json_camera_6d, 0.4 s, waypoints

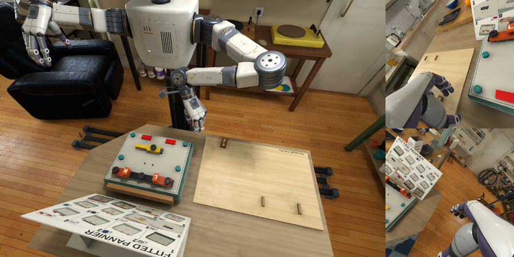R -466 -260 621, 1 62 78, -21 77 -61, 96, tips 15 -12 123, 21 106 124, 4 106 125, -13 107 122, -28 104 102. L 1 -12 811, -1 61 79, -57 -66 49, 44, tips 15 -17 125, 24 -77 126, 7 -76 125, -10 -40 66, -21 -39 59. Base. Camera 772, -1 -62 -78
{"right": {"position": [-0.466, -0.260, 0.621], "rotation": [0.978, 0.157, -0.135, -0.207, 0.766, -0.609], "gripper": 0.096, "thumb": [0.015, -0.012, 0.123], "index": [0.021, 0.106, 0.124], "middle": [0.004, 0.106, 0.125], "ring": [-0.013, 0.107, 0.122], "little": [-0.028, 0.104, 0.102]}, "left": {"position": [0.001, -0.012, 0.811], "rotation": [-0.820, 0.450, -0.355, -0.573, -0.655, 0.493], "gripper": 0.044, "thumb": [0.015, -0.017, 0.125], "index": [0.024, -0.077, 0.126], "middle": [0.007, -0.076, 0.125], "ring": [-0.010, -0.040, 0.066], "little": [-0.021, -0.039, 0.059]}, "base": [0.000, 0.000, 0.000]}

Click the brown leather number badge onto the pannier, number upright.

{"right": {"position": [-0.466, -0.260, 0.622], "rotation": [0.978, 0.158, -0.134, -0.207, 0.766, -0.609], "gripper": 0.096, "thumb": [0.015, -0.012, 0.123], "index": [0.021, 0.106, 0.124], "middle": [0.004, 0.106, 0.125], "ring": [-0.013, 0.107, 0.122], "little": [-0.028, 0.104, 0.102]}, "left": {"position": [0.104, 0.001, 0.822], "rotation": [-0.546, 0.660, -0.517, -0.838, -0.441, 0.322], "gripper": 0.044, "thumb": [0.015, -0.017, 0.125], "index": [0.024, -0.077, 0.126], "middle": [0.007, -0.077, 0.126], "ring": [-0.010, -0.041, 0.066], "little": [-0.021, -0.039, 0.060]}, "base": [0.000, 0.000, 0.000]}
